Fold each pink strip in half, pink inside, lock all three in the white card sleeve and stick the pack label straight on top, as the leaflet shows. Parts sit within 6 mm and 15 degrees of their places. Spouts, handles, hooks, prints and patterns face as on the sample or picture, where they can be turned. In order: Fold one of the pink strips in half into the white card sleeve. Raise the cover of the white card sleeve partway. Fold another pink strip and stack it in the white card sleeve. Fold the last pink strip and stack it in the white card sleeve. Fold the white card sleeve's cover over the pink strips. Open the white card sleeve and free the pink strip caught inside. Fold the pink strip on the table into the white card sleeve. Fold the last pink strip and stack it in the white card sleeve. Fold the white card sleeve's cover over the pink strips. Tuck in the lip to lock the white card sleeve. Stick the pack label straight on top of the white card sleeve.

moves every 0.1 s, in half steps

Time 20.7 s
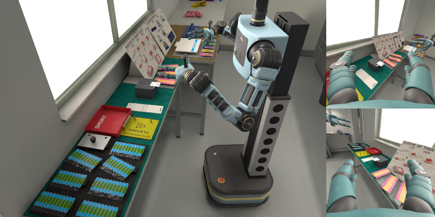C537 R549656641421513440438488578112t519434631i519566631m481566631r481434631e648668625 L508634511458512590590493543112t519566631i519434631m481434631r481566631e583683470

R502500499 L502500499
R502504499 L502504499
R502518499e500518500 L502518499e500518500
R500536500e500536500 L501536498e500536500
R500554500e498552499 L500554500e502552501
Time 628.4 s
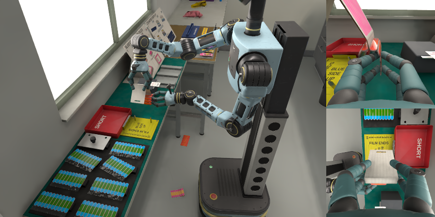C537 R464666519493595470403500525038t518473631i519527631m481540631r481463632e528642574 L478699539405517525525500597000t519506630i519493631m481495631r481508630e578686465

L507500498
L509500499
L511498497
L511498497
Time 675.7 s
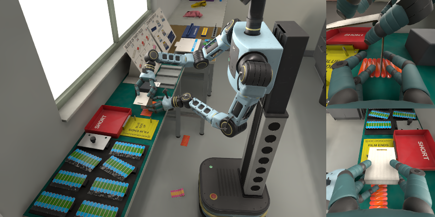C537 R468688535481567428403500525038t518473631i519527631m481539631r481465632e550668594 L475709538407528524525500597033t519513631i519463631m481480633r481521631e572685464

Lm500491498r500507500
hold
hold
hold
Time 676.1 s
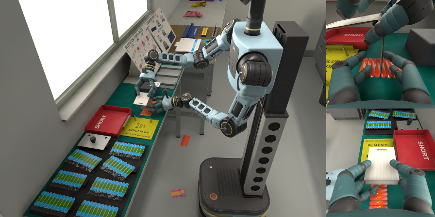C537 R468688535481567428403500525038t518473631i519527631m481539631r481465632e550668594 L476709538407528524525500597033t519513631i519463631m481471631r481529631e572685464

hold
R502494499 L501496498
R502488499 L501494498
R501484498 L501490498
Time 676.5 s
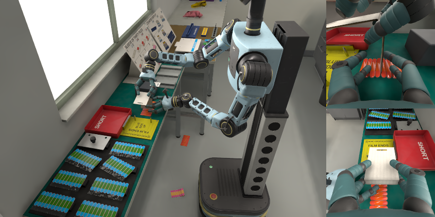C537 R468687535481567428403500525038t518473631i519527631m481539631r481465632e550668594 L475708538407528524525500597033t519513631i519463631m481470631r481530631e572685463

R501484498 L501490498
R502484499 L500490500
R502482499 L500490500
R502482499 L500490500
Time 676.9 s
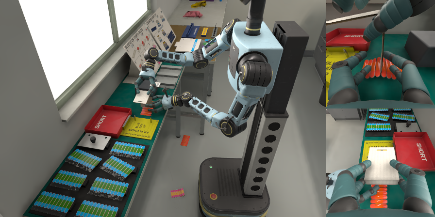C537 R468685535481567428403500525038t518473631i519527631m481539631r481465632e550667595 L475707538407528524525500597033t519513631i519463631m481470631r481530631e572685464

R502482499 L501490498
R502482499 L501490498
R502482499 L501490498
hold
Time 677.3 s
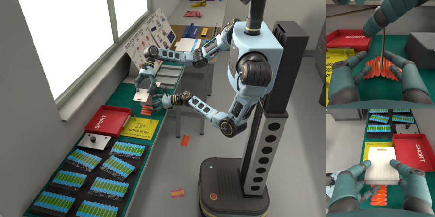C537 R468682535481567428403500525038t518473631i519527631m481539631r481465632e549666595 L475705538407528524525500597033t519513631i519463631m481470631r481530631e572685464

hold
hold
hold
L502496499
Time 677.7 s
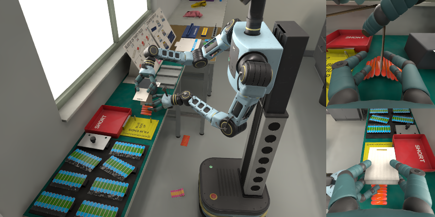C537 R468682535481567428403500525038t518473631i519527631m481539631r481465632e549666595 L475705538407528524525500597033t519513631i519463631m481470631r481530631e572685464

hold
L502496499
hold
hold
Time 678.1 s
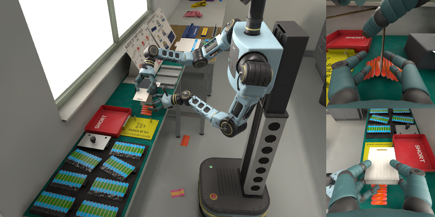C537 R468682535481567428403500525038t518473631i519527631m481539631r481465632e549666595 L475705538407528524525500597033t519513631i519463631m481470631r481530631e572685463

hold
hold
Lm500507500r500493500
hold
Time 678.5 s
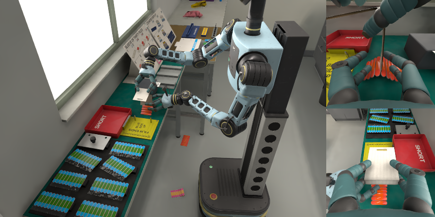C537 R468682535481567428403500525038t518473631i519527631m481539631r481465632e549666595 L475705538407528524525500597033t519513631i519463631m481472631r481527631e572685463

hold
hold
hold
Lm500501500
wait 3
Lm500510500r500490500
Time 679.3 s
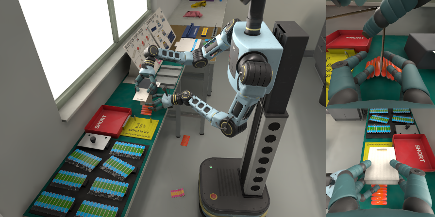C537 R468682535481567428403500525038t518473631i519527631m481539631r481465632e549666595 L475705538407528524525500597033t519513631i519463631m481477631r481523631e572685463

hold
Lm500510500r500489500
Lm500506500r500494500
hold
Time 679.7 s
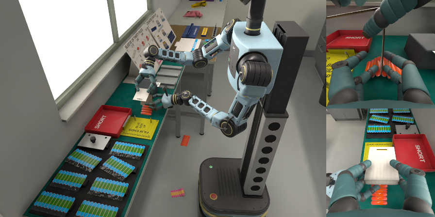C537 R468682535481567428403500525038t518473631i519527631m481539631r481465632e549666595 L475705538407528524525500597033t519513631i519463631m481487631r481513631e572685463

Lm500504500r500498500
Lm500505499r500497499
Lm500506499r500496499
Lr500495499
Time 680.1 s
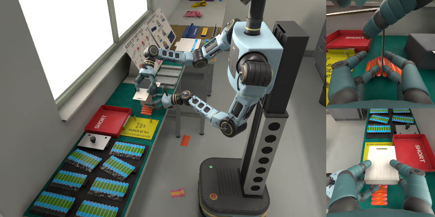C537 R468682535481567428403500525038t518473631i519527631m481539631r481465632e549666595 L475704538407528524525500597033t519513631i519463631m481490631r481512631e572685463

Lr500495498
Lm500503499
hold
Lm500498499r500501500
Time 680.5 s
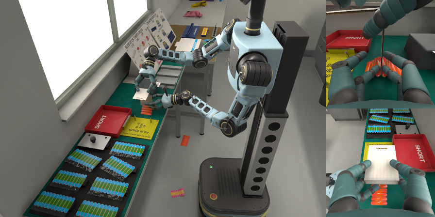C537 R468682534481567428403500525038t518473631i519527631m481539631r481465632e549666595 L475704538407528524525500597033t519513631i519463631m481491631r481510631e572685463

Lm500496499
Lm500494499r500504501
Lm500494500r500504501
hold
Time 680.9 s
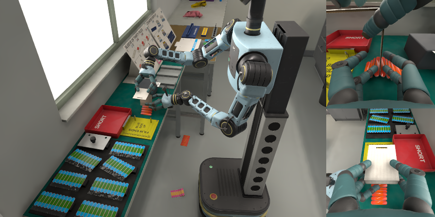C537 R468682534481567428403500525038t518473631i519527631m481539631r481465632e549666595 L475704538407528524525500597033t519513631i519463631m481486630r481513631e572685463

Lm500499502r500499500
Lm500503502
Lm500508501
Lm500508501
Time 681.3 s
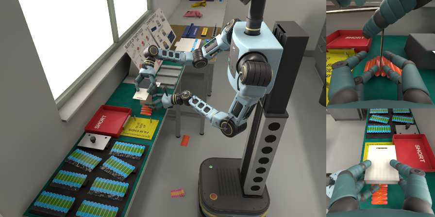C537 R468682534481567428403500525038t518473631i519527631m481539631r481465632e549666595 L475704538407528524525500597033t519513631i519463631m481489632r481512631e572685463

Lm500509500
Lm500506499r500498499
Lm500503497r500497499
Lm500494499r500496499
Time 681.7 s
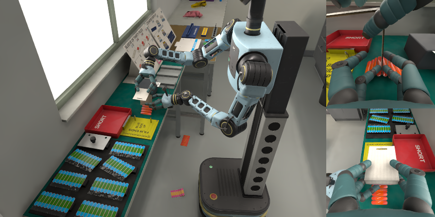C537 R468682534481567428403500525038t518473631i519527631m481540631r481465632e549666595 L475704538407528524525500597033t519513631i519463631m481494631r481512631e572685463

Lm500492499r500495498
Lm500492499
Lm500492498r500499499
Lm500493499r500502501
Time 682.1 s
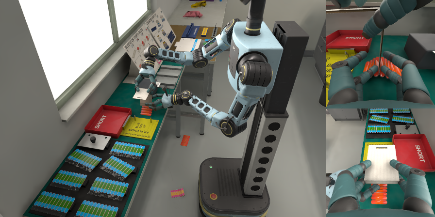C537 R468682534481567428403500525038t518473631i519527631m481540631r481465632e549666595 L475704538407528524525500597033t519513631i519463631m481486630r481508630e572685463

Lm500496501r500503501
Lm500501503
Lm500508501r500502501
Lm500508501
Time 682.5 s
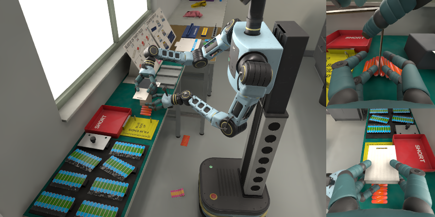C537 R468682534481567428403500525038t518473631i519527631m481540631r481465632e549666595 L475704538407528524525500597033t519513631i519463631m481486631r481510631e572685463

Lm500508501
Lm500508501
Lm500505500
Lm500501499
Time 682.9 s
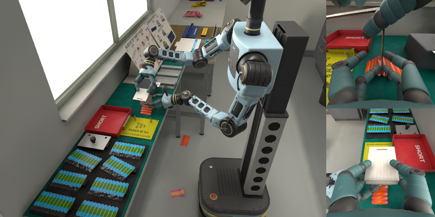C537 R468682534481567428403500525038t518473631i519527631m481540631r481465632e549666595 L475704538407528524525500597033t519513631i519463631m481494632r481512632e572685463

Lm500495499r500499499
Lm500492499r500498499
Lm500492499r500498498
Lm500492499r500499499
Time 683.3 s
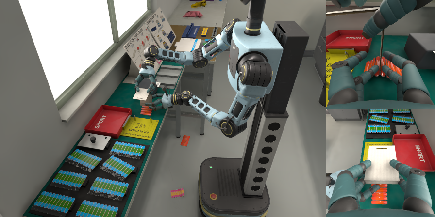C537 R468682534481567428403500525038t518473631i519527631m481540631r481465632e549666595 L475704538407528524525500597033t519513631i519463631m481489631r481510631e572685463

Lm500493499r500500501
Lm500497500r500501501
Lm500501501
R501498498 L504498499m500507502
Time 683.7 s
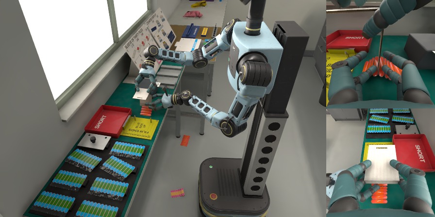C537 R468682534481567428403500525038t518473631i519527631m481540631r481465632e549666595 L475704538407528524525500597033t519513631i519463631m481485630r481510631e572685463

R500498494 L507496498m500508501
R500498492 L509494497m500508501
R500500492 L509492497m500508500e498502493
Lm500505500
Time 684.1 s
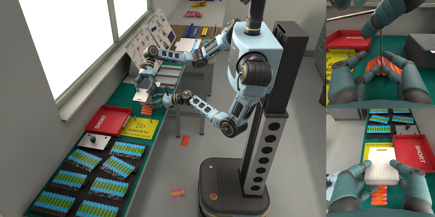C537 R468682534481567428403500525038t518473631i519527631m481540631r481465632e548666594 L476704538407528524525500597033t519513631i519463631m481494632r481511631e572686463

Lm500500499
Lm500494499
L502498499m500492499
hold
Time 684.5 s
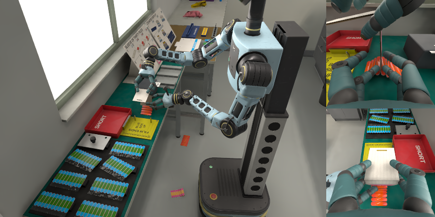C537 R468682533481567428403500525038t518473631i519527631m481540631r481465632e548666594 L476704538407528524525500597033t519513631i519463631m481489631r481511631e572686462

Lm500498500
hold
Lm500502500
Lt500498500i500510500
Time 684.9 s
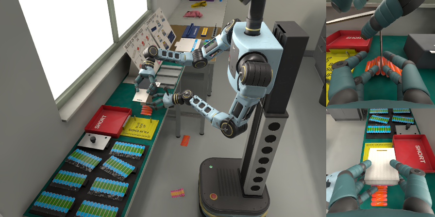C537 R468682533481567428403500525038t518473631i519527631m481540631r481465632e548666594 L476704538407528524525500597033t519513631i519463631m481488631r481511631e572686462

Li500512501
Li500512501
Li500512501
Li500512500
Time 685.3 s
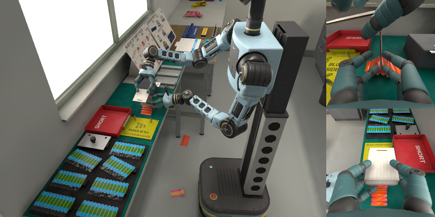C537 R468682533481567428403500525038t518473631i519527631m481540631r481465632e548666594 L476704538407528524525500597018t519511631i519477632m481489631r481511631e572686462

Li500511499
hold
hold
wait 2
Lt500494500i500505500m500505500r500495500
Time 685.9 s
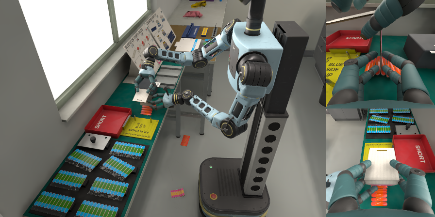C537 R468682533481567428403500525038t518473631i519527631m481540631r481465632e548666594 L476704538407528524525500597009t519511631i519486631m481489631r481511631e572686462

hold
Li500505500r500495500
Lt500500499i500505500m500499500r500496500
Lt500500499i500505500r500499500
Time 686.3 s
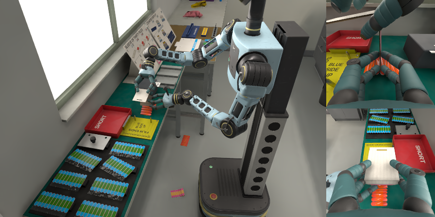C537 R468682533481567428403500525038t518473631i519527631m481540631r481465632e548666594 L476704538407528524525500597000t519507632i519490631m481491632r481507631e572686462

R502498499 Li500505500m500500499
Lt500487494i500516492m500519491r500483491
Lt500476486i500530479m500534478r500468477
Lt500469479i500539466m500541466r500459464
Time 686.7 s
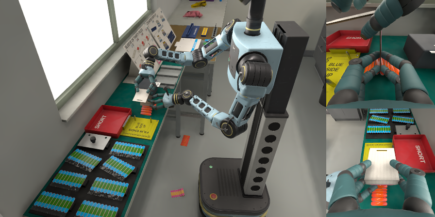C537 R468682533481567428403500525038t518473631i519527631m481540631r481466632e548666594 L476704538407528524525500597000t519506631i519493631m481492631r481506631e572686462

Lt500471480i500538467m500540468r500460466
Lm500539468
hold
Lt500472481
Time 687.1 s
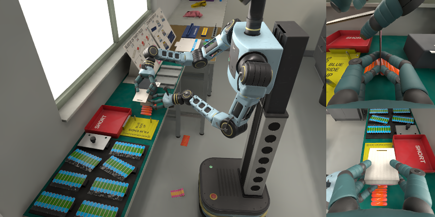C537 R468682533481567428403500525038t518473631i519527631m481540631r481466632e548666594 L476704538407528524525500597000t519505630i519494631m481494630r481505630e572686462

Rt500482500i500513501m500510500r500487500
Rm500513499
Ri500513501m500513499
Ri500512500m500509499r500489499
